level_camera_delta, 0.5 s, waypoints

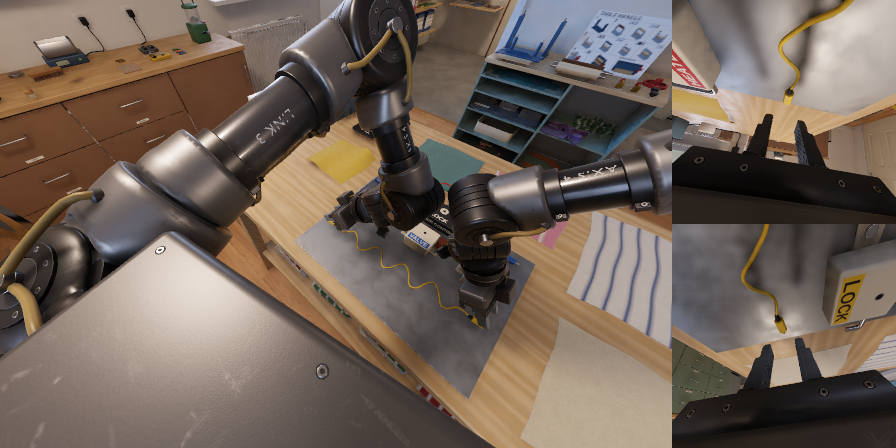R 317 498 139, 37 86 -36, 70 0 72, 31. L -7 498 416, -51 71 49, -69 0 -72, 32. Base. Camera 559, 0 80 60, 100 0 0

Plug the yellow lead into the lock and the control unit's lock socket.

R497541501500495500496 L499540501500493501496 B500500500
